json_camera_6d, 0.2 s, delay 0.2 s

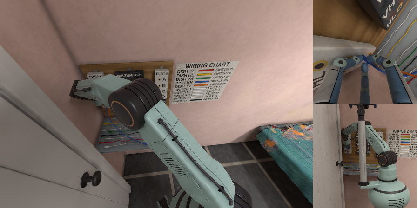R -337 -20 707, -4 15 99, 5 99 -15, 12, tips 0 -13 147, 13 7 147, -12 7 146. Base. Head -25 43. Camera 1544, 0 -73 -69
{"arm": {"position": [-0.337, -0.020, 0.707], "rotation": [0.998, -0.044, 0.046, 0.050, 0.987, -0.150], "gripper": 0.012, "thumb": [0.000, -0.013, 0.147], "index": [0.013, 0.007, 0.147], "middle": [-0.012, 0.007, 0.146]}, "base": [0.000, 0.000, 0.000], "head": [-0.434, 0.759]}

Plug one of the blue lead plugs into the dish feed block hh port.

{"arm": {"position": [-0.336, -0.019, 0.697], "rotation": [0.998, -0.043, 0.045, 0.050, 0.987, -0.154], "gripper": 0.023, "thumb": [0.000, -0.020, 0.148], "index": [0.017, 0.011, 0.146], "middle": [-0.017, 0.010, 0.146]}, "base": [0.000, 0.000, 0.000], "head": [-0.434, 0.759]}
